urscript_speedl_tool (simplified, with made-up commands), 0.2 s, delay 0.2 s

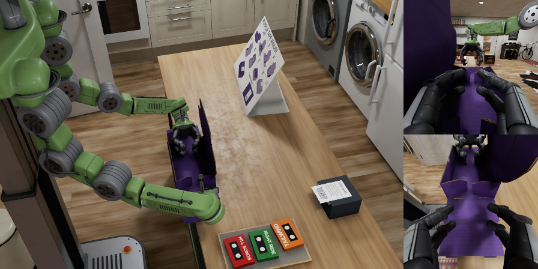R -71 1183 1026, -15 65 75, 98 0 19, 61, tips 19 -39 147, 18 39 147, -18 39 147, -18 -38 147. L -111 1156 1249, 20 6 -98, -98 1 -20, 22, tips 19 19 146, 18 -19 147, -18 -19 147, -18 19 147. Base. Camera 2112, -4 66 75, 100 5 0

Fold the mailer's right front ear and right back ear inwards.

right: speedl(in_tool([-0.001, 0.002, 0.001, 0.00, 0.00, 0.00]), a=5)
right: rq_move(130)
right: set_thumb([0.000, 0.000, 0.000])
right: set_index([0.000, 0.000, 0.000])
right: set_middle([0.000, 0.000, 0.000])
right: set_ring([0.000, 0.000, 0.000])
left: speedl(in_tool([0.022, -0.007, -0.002, 0.00, 0.00, 0.00]), a=5)
left: rq_move(210)
left: set_thumb([0.000, 0.000, 0.000])
left: set_index([0.000, 0.000, 0.000])
left: set_middle([0.000, 0.000, 0.000])
left: set_ring([0.000, 0.000, 0.000])
set_base([0.000, 0.000, 0.00])
